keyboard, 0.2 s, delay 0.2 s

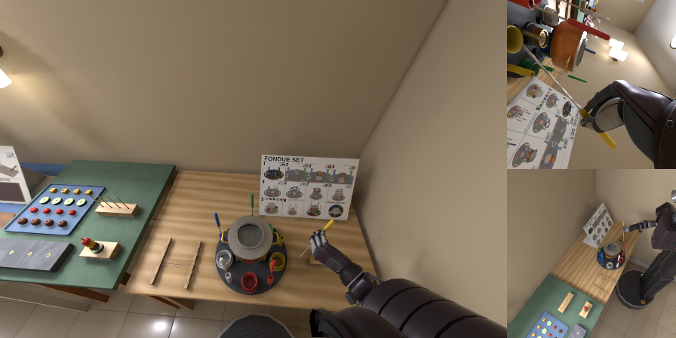R 207 581 244, 6 34 94, -96 -24 15, 8, tips 13 28 105, 18 49 106, 3 48 105, -11 44 102, -23 44 91. Base. Head -17 47. Camera 822, 0 73 68, 100 0 0

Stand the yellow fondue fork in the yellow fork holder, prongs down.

> a14 r2 w6 i4 q7 l2 x8
